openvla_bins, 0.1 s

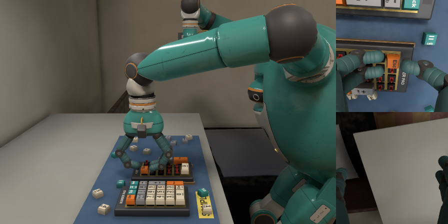R 85 -176 1196, 1 97 25, -12 25 -96, 126, tips 0 -75 146, 12 74 147, -12 74 147. L -54 135 715, 2 97 24, -100 1 2, 21, tips 0 19 129, 12 -18 131, -12 -18 131. Camera 349, -1 -97 -25

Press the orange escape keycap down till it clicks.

128 128 128 128 128 128 255 128 128 128 128 128 128 128 128 128 131 124 127 128 130 120 42 128 128 128 128 128 128 128 128 128
